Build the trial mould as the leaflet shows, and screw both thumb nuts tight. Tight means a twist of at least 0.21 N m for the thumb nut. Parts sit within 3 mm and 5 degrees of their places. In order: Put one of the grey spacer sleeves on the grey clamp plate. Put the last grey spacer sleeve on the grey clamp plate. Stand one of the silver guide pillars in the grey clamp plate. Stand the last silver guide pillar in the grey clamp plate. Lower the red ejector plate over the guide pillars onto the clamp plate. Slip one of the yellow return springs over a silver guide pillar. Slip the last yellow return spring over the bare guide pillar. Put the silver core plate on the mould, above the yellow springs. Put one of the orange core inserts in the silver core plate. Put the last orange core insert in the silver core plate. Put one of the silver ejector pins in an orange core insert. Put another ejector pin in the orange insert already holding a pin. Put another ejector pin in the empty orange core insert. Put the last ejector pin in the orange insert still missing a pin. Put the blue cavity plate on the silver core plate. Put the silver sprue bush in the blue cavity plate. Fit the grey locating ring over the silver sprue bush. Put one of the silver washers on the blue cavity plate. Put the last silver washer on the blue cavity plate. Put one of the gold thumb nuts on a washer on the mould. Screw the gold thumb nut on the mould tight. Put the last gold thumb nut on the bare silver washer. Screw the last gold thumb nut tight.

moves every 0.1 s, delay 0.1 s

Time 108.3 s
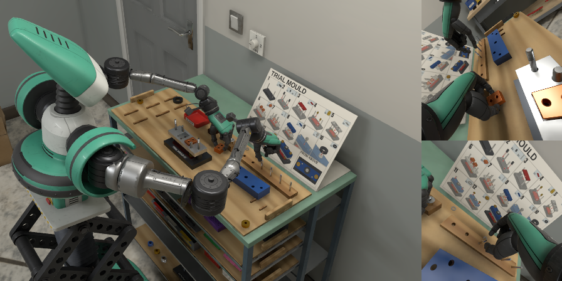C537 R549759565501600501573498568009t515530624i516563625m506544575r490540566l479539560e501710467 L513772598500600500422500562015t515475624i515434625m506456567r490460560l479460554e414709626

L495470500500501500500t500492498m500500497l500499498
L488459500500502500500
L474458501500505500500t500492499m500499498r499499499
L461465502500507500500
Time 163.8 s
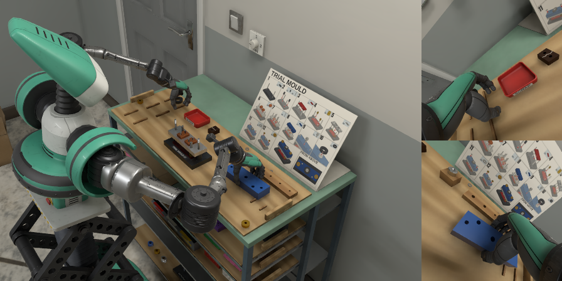C537 R533771550502600496576500565056t515511624i521581625m504582625r488582622l473583609e496710452 L470763657500600500420500439038t515480625i524427625m506427625r490460566l478461559e368693646

Rt501512500i500495500m500498500r500499500l500496500
Rt501524497i500488499m500495499r500498500
Rt502534493i499483497m500492498r500496499
Rl500498500
Rt503533492i499481497m500490498
hold
Rl500498500
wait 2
R500493500
R498486502
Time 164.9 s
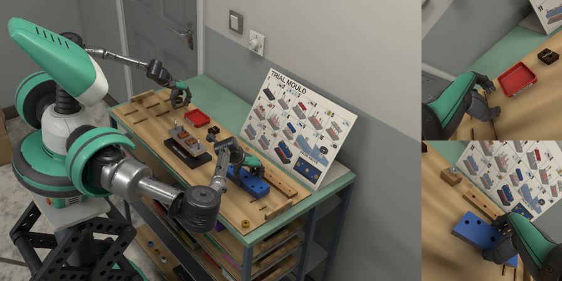C537 R533771550502600496576501565052t515513624i521580625m504581625r487581621l472579609e496710452 L470763657500600500420500439038t515480625i524427625m506427625r490460566l478461559e368693646

R493474507t501532492l500497500
R485466512
R477459518501500500500
R471455523501501500500e508488516
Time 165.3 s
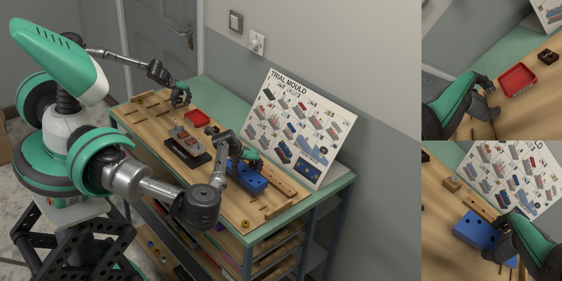C537 R530764552502600497576500565052t516514624i520581626m504581625r487580621l472577609e496708453 L471763657500600500420500439038t515480625i524427625m506427625r490460566l478461559e368693646

R469455525e510487522
R468457526e510487525
R466463527500500501500e510489530
R463468530501501501500t499532492m501490498e510490534
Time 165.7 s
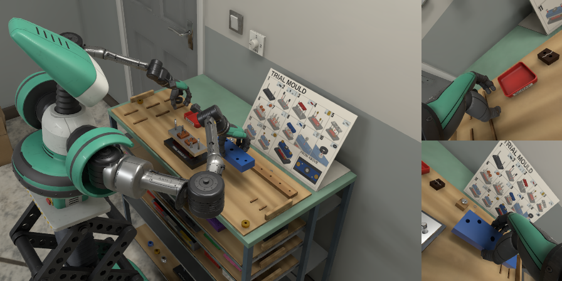C537 R518747562502600497577500564052t516514624i520581626m504581625r487580621l472576609e500704461 L470763657500600500421500439038t515480625i524427625m506427625r490460566l478461559e368693646

R459482533e510493539
R457490535501501500500e507494544
R456496536501501500500e504495548
R456498536501501501500e501496549
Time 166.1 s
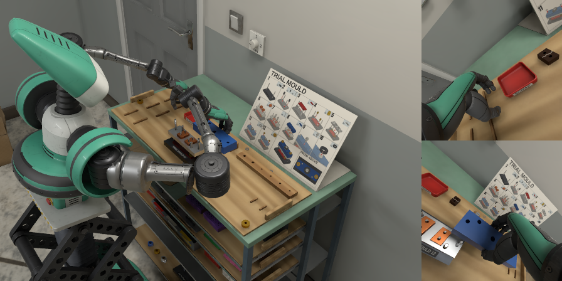C537 R502739575501600499578500563052t516514624i520581626m504581625r487581621l472576609e504701477 L470763657500600500420500439038t515480625i524427625m506427625r490460566l478461559e368693646

R458500534e498496549
R462499531501501501500
R470500524
R478501517
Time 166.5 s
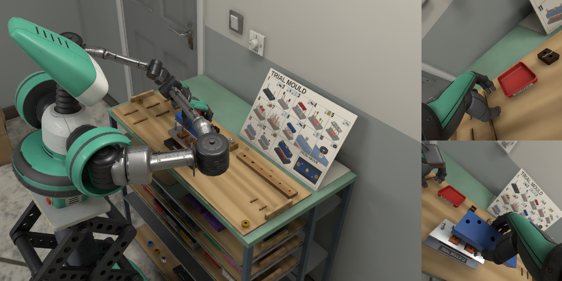C537 R485739589500600500579500562052t515514624i521581626m504581625r487581621l472576609e503699497 L470763657500600500421500439038t515480625i524427625m506427625r490460566l478461559e368693646

R486502510501500500500
R493502505
R497500501
hold
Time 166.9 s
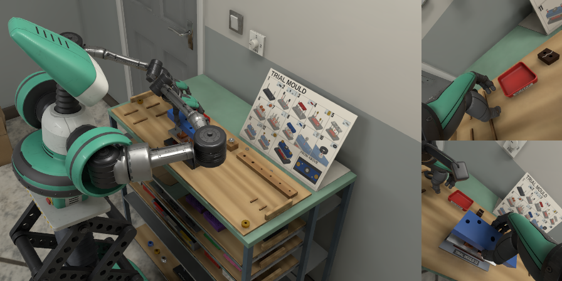C537 R479741595500600501579500561052t515514624i521581626m504581625r487581621l472576609e502700504 L470763657500600500420500439038t515480625i524427625m506427625r490460566l478461559e368693646

hold
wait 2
R500498500t499532492
hold
hold
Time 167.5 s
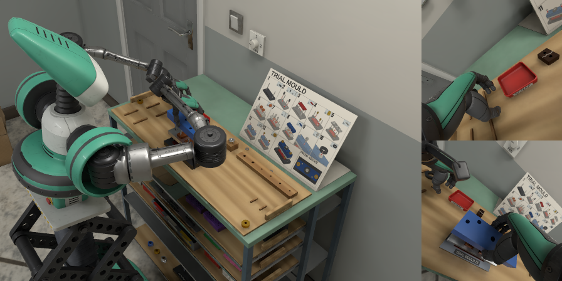C537 R479741595500600501579500561052t515514624i521581626m504581625r487581621l472576609e502700504 L470763657500600500420500439038t515480625i524427625m506427625r490460566l478461559e368693646

hold
R499498500499500499500
R499501500498499499500
R499503500498498499500
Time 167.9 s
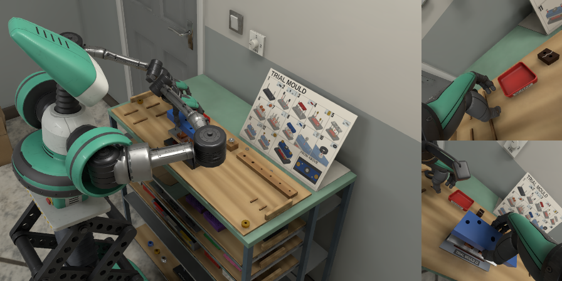C537 R479741595501600500579500561052t514514624i521581626m504581625r487581621l472576609e502700505 L470763657500600500420500439038t515480625i524427625m506427625r490460566l478461559e368693646

R500504499
R501502499
R501501499499500500500
R501500500
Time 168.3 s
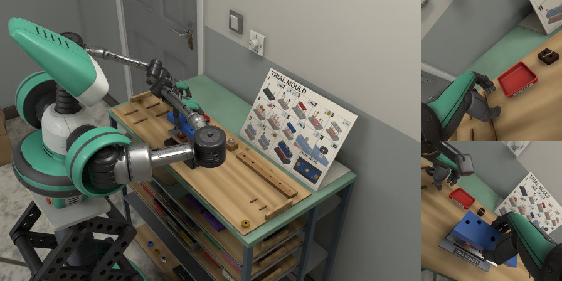C537 R479743595501600498578500563052t514514624i521581626m504581625r487581621l472576609e502701505 L470763657500600500420500439038t515480625i524427625m506427625r490460566l478461559e368693646

R500500500
R499500499
R499501499
hold
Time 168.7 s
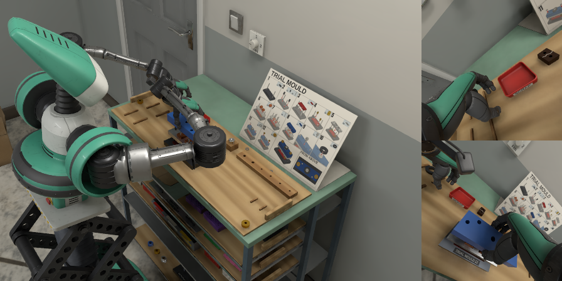C537 R479744595501600498578501563052t514514624i521581626m504581625r487581621l472576609e502701505 L470763657500600500420500439038t515480625i524427625m506427625r490460566l478461559e368693646

R500502499
R500503499
R500505499
R500497499t501532492i500481496r501495500l498500500
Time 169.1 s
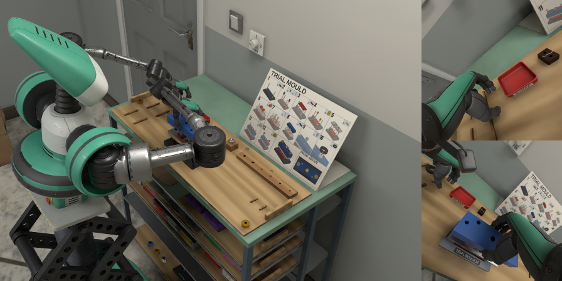C537 R479745595501600497578501563052t514514624i521581626m504581625r487581621l473576609e501702505 L470763657500600500421500439038t515480625i524427625m506427625r490460566l478461559e368693646

hold
R501496499
hold
hold
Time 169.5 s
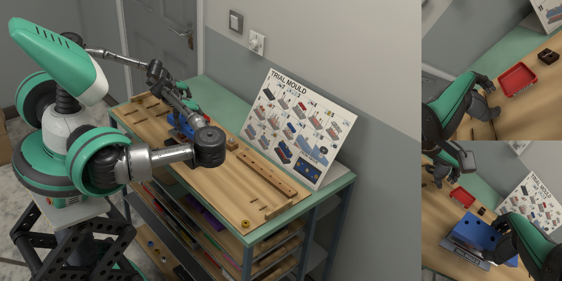C537 R479744595501600497578501563052t515514624i521580625m504581625r488581622l472576609e501702505 L470763657500600500420500439038t515480625i524427625m506427625r490460566l478461559e368693646

hold
R500492499
R500487499
R500488499m500490498l501500500
hold
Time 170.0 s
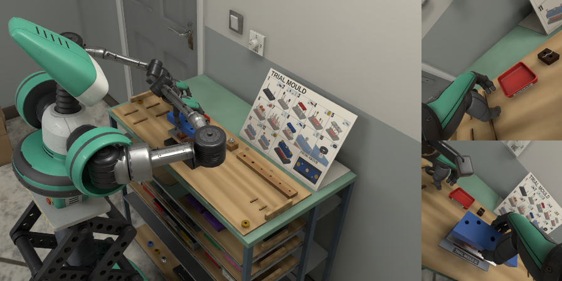C537 R479742595501600497578501563052t514514624i521580625m504581625r488581622l471576609e501701505 L471763657500600500420500439038t515480625i524427625m506427625r490460566l478461559e368693646

R499497500
hold
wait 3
R499499499501501500500t502532492l500499500
R498501499503502500500
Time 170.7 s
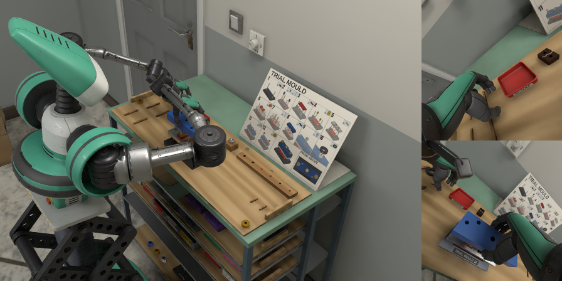C537 R479742595501600498578501563052t514514624i521580625m504581625r488581622l473576609e501701505 L470763657500600500420500439038t515480625i524427625m506427625r490460566l478461559e368693646

R498502499504502500500
R500502499
R501501500
R501501500
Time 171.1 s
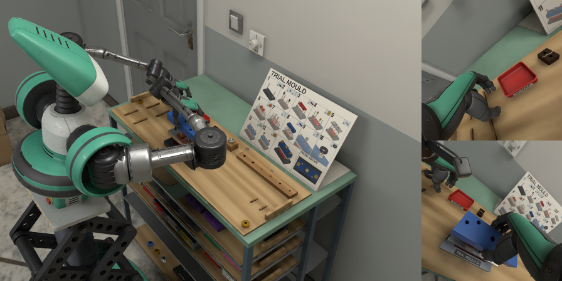C537 R479743595501600502579499561052t515514624i521580625m504581625r488581622l473576609e502702504 L470763657500600500420500439038t515480625i524427625m506427625r490460566l478461559e368693646

hold
R499500499
hold
R499500499
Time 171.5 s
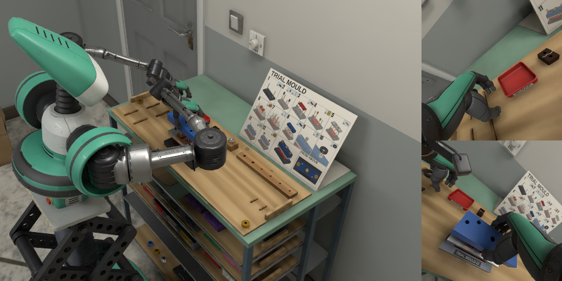C537 R479744595501600502579498561052t515513624i521580625m504581625r488581622l473575609e502702504 L470763657500600500420500439038t515480625i524427625m506427625r490460566l478461559e368693646

R500501500
R500503500
R500504500
R499504500
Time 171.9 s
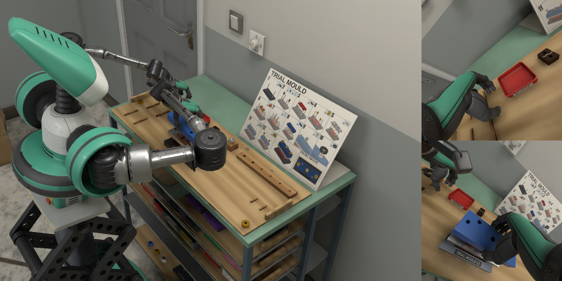C537 R479745595501600502579498561052t515513624i521580625m504581625r488581622l473575609e502703504 L470763657500600500420500439038t515480625i524427625m506427625r490460566l478461559e368693646

R499505500
R500498500
hold
hold
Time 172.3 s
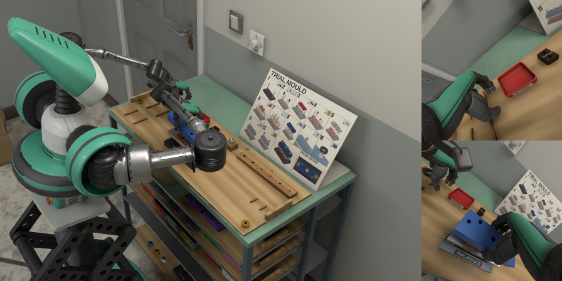C537 R479746595501600502579498561052t515513624i521580625m504581625r488581622l473575609e502704504 L470763657500600500420500439038t515480625i524427625m506427625r490460566l478461559e368693646

Rt503533492i500482497r500496500
hold
hold
R500493500
R499489500
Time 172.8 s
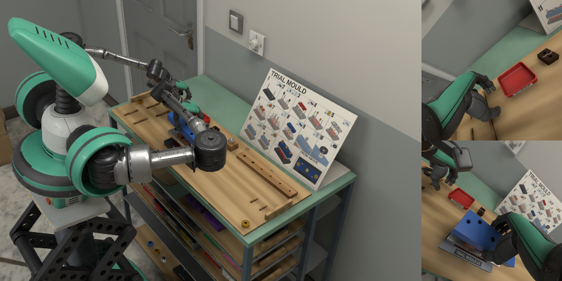C537 R479746595501600502579499561052t515513624i521580625m504580625r488581622l473575609e502704504 L470763657500600500420500439038t515480625i524427625m506427625r490460566l478461559e368693646

R499486500
R499487500
R499490500
hold
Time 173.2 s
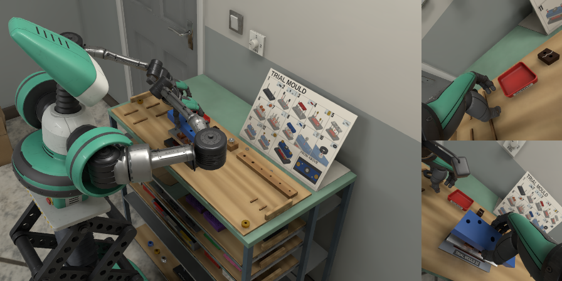C537 R479742595501600502579499561052t516513624i521580625m504580626r488581622l473575609e502702504 L470763657500600500420500439038t515480625i524427625m506427625r490460566l478461559e368693646

hold
hold
hold
hold
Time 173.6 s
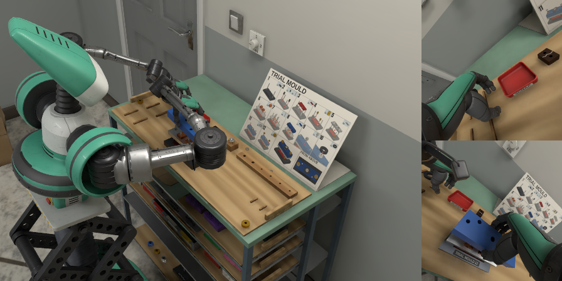C537 R479741595501600501579499561052t516513624i521580625m504580626r488581622l473575609e502702504 L470763657500600500420500439038t515480625i524427625m506427625r490460566l478461559e368693646

hold
R500499500499500499500
R500500500497499497500
R499500500496498497500
R499500500496499497500
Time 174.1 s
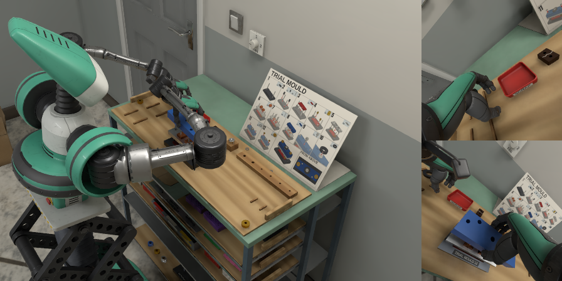C537 R479742595502600500579498561052t516513624i521580625m504580626r488581622l473575609e502702505 L470763657500600500420500439038t515480625i524427625m506427625r490460566l478461559e368693646

hold
hold
hold
hold
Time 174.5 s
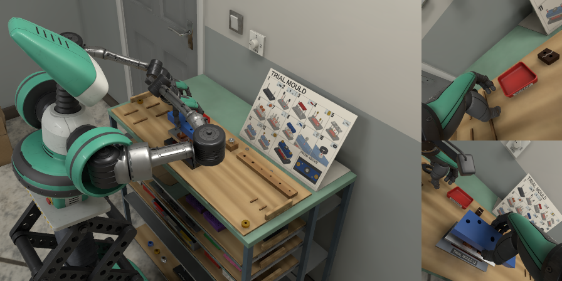C537 R479742595505600496578499562052t516513624i521580625m504580626r488581622l473575609e501701507 L470763657500600500420500439038t515480625i524427625m506427625r490460566l478461559e368693646

hold
hold
hold
R498498499500499500500
hold
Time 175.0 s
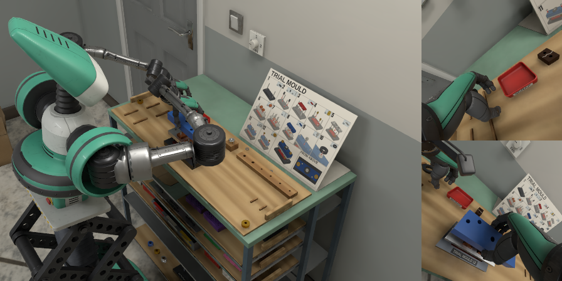C537 R479742595505600496578499562052t516513624i521580625m504580626r488581622l473575609e501701507 L470763657500600500420500439038t515480625i524427625m506427625r490460566l478461559e368693646

R498499500500499500500
R499500500
R499500500
R499500500
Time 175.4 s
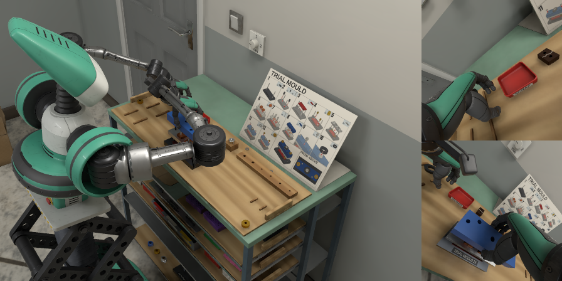C537 R479743595505600496577499563052t516513624i521580625m504580626r488581622l473575609e501701507 L470763657500600500420500439038t515480625i524427625m506427625r490460566l478461559e368693646

hold
R499500499
hold
R500500499
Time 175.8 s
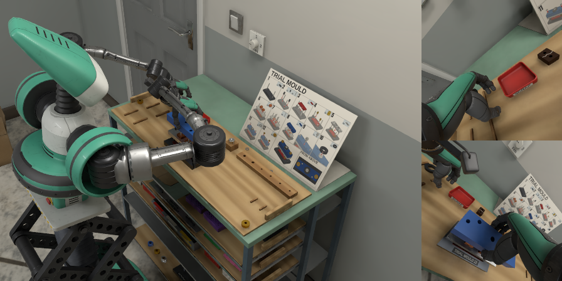C537 R479744595505600496578499563052t516513624i521580625m504580626r488581622l473575609e501702507 L470763657500600500420500439038t515480625i524427625m506427625r490460566l478461559e368693646

R500501500
R500503500
R499503500
R499503499
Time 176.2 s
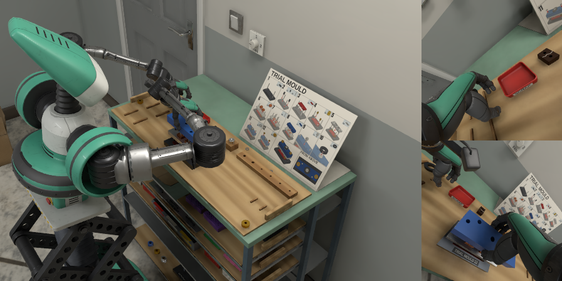C537 R479745595505600496578499563052t516513624i521580625m504580625r488581622l473575609e501702507 L470763657500600500420500439038t515480625i524427625m506427625r490460566l478461559e368693646

R499504499t501533492r499495499
R500503499
R500501500
hold
